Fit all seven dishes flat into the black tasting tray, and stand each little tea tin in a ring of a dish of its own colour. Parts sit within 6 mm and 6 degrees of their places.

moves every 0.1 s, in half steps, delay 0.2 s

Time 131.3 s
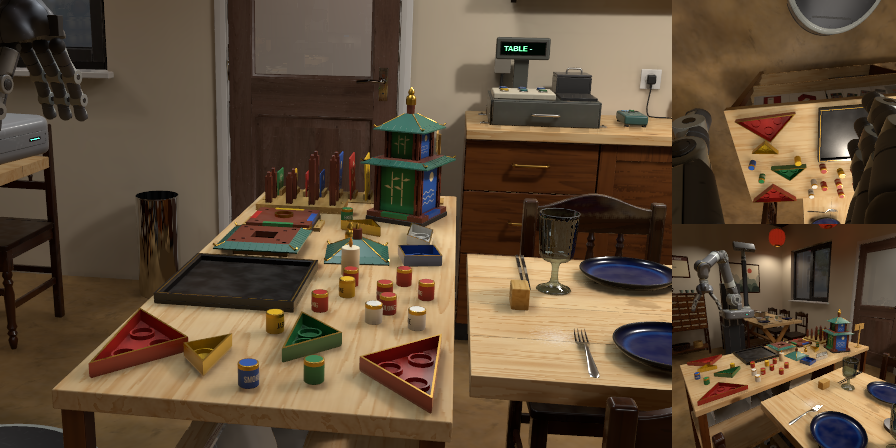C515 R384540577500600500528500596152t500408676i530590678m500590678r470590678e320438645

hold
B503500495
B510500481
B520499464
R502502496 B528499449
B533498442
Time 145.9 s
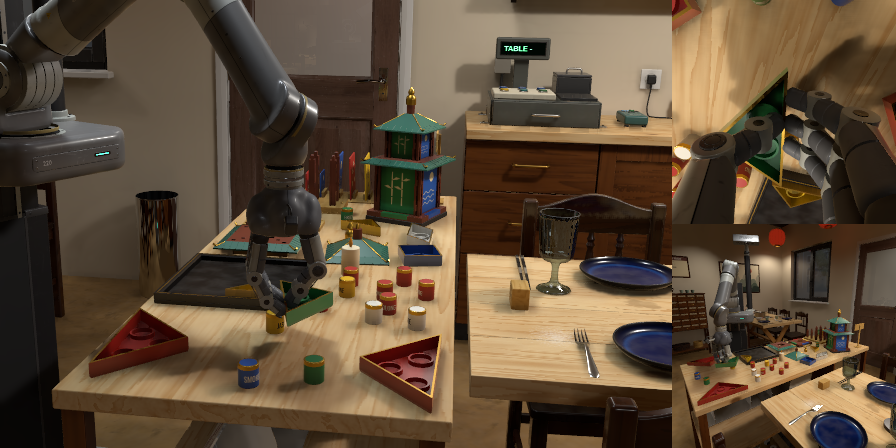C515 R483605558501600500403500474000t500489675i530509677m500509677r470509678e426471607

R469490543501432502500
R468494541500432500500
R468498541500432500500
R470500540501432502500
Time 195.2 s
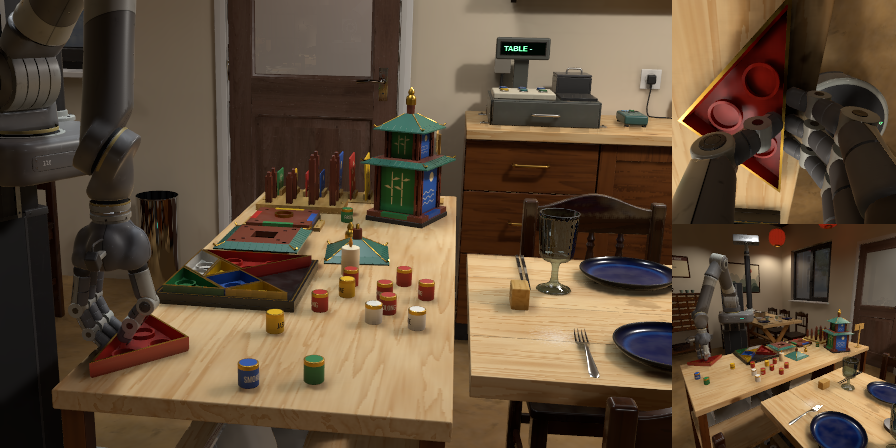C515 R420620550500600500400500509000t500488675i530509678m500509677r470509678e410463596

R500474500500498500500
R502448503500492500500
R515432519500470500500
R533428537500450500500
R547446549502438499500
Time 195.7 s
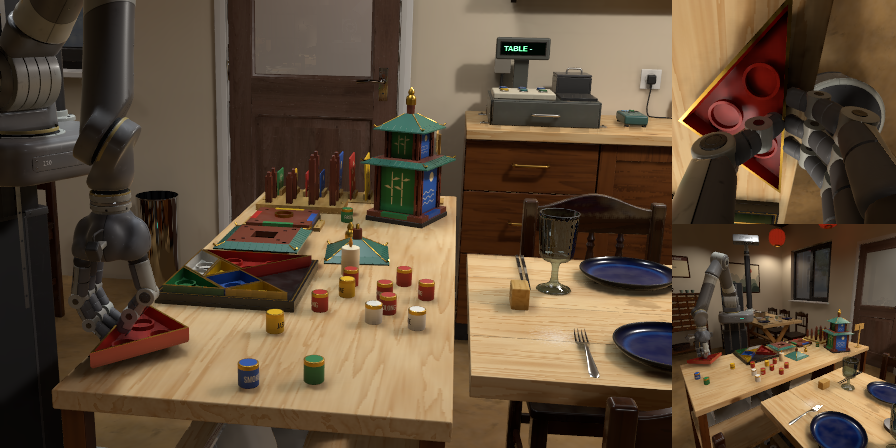C515 R421612551500600499400500503000t500489675i530509678m500509677r470509678e407457603

R552470558502434499500
R554488559500434500500
R553496557500436500500e496494514
R549498553502436499500
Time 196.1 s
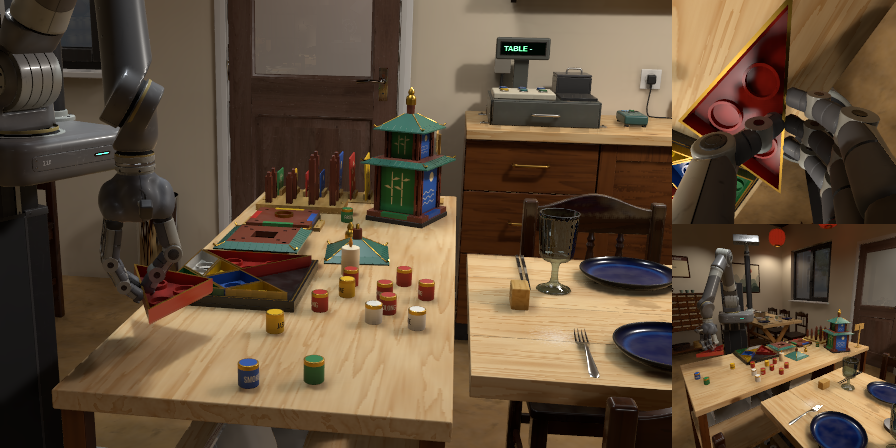C515 R431602562500600500410500456000t500489675i530509678m500509677r470509678e404451612

R547498549502436499500
R545498550502436499500
R546500552502436499500
R545500550502436499500
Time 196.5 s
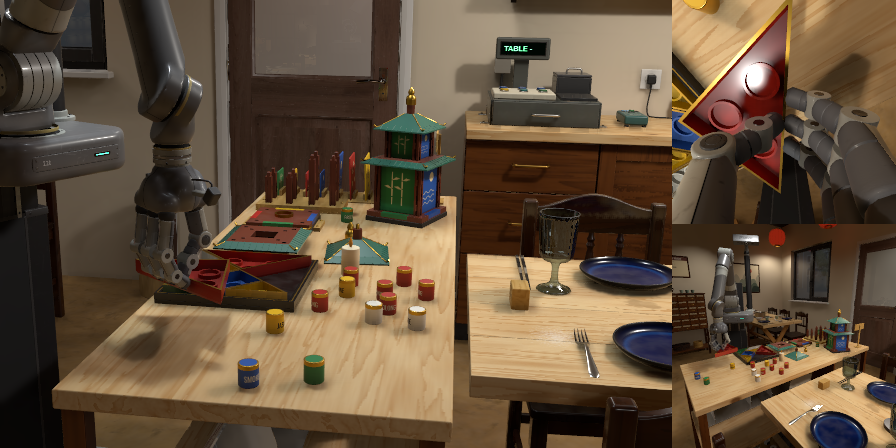C515 R442602574500600500443500418000t500489675i530509678m500509677r470509678e404451614

R543498547502436499500
R543498547502436499500
R544498549502436499500
R544498549502436499500
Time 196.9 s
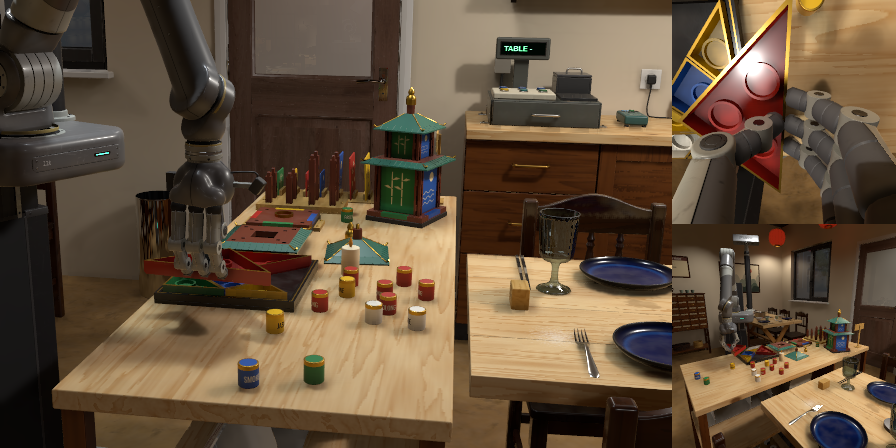C515 R453602585500600500490500401000t500489675i530509678m500509677r470509678e406452615

R544498549502436499500
R545500550502436499500
R548500551502436499500
R547498554502436499500
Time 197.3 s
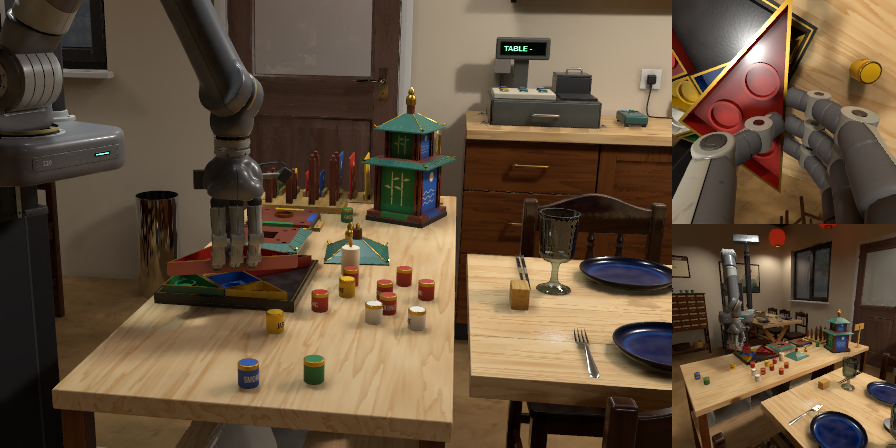C515 R463602596500600501539501408000t500489675i530509678m500509677r470509678e409453616

R550498554500436500500
R552498558500436500500
R556500562500436500500
R556504562501438502500
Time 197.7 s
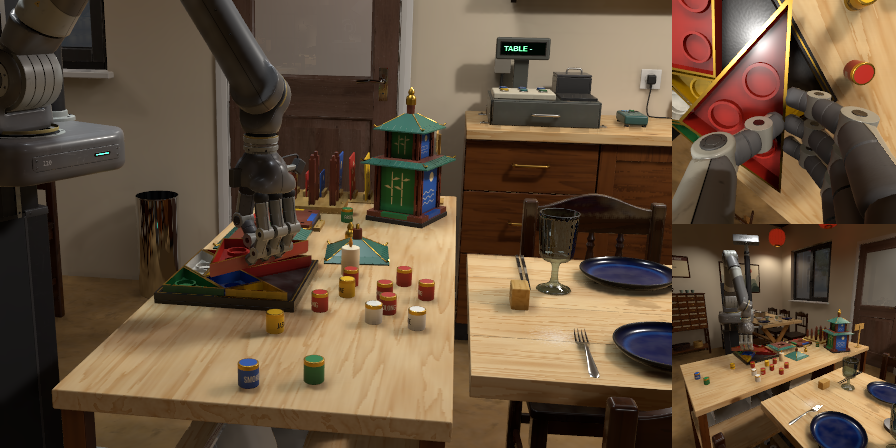C515 R474602608499600501579501439000t500489675i530509678m500509677r470509678e414456617

R553510560503446501500
R538522543502462499500
R519530521499478498500
R507522508500490500500
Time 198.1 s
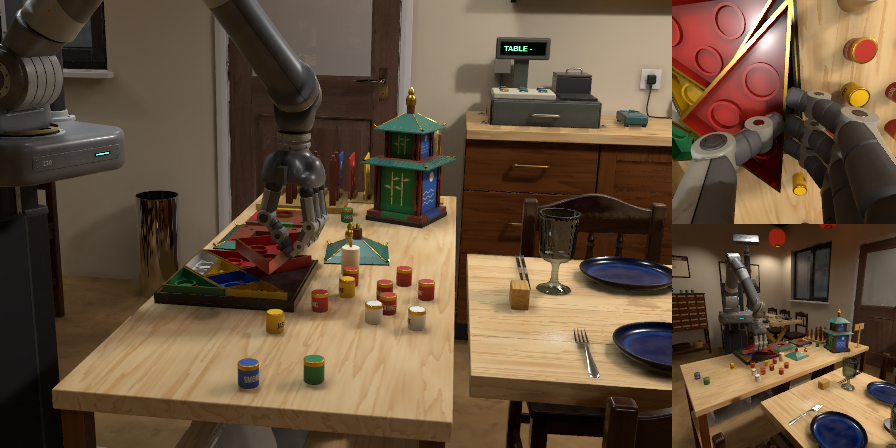C515 R486604621498600501598502478000t500489675i530509678m500509677r470509678e422463619

R501506502
hold
hold
R500502500501500497500
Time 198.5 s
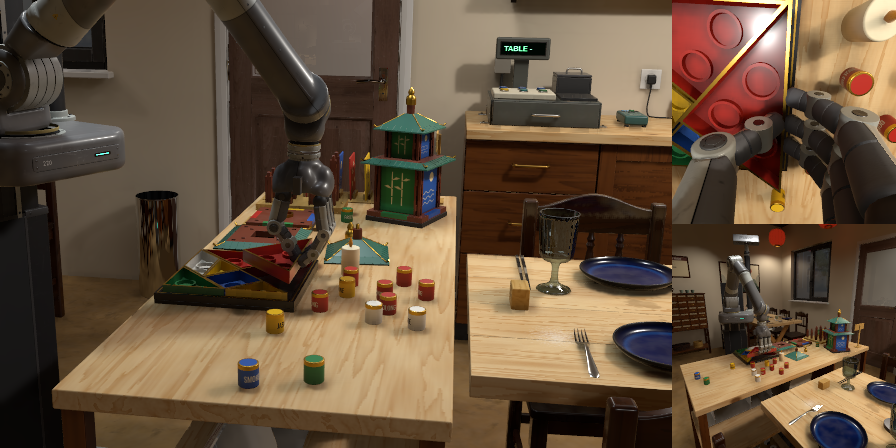C515 R488608622498600500599502485000t500489675i530509678m500509677r470509678e424465619

R500510500
R498518501501500497500
R498524501
R500524500
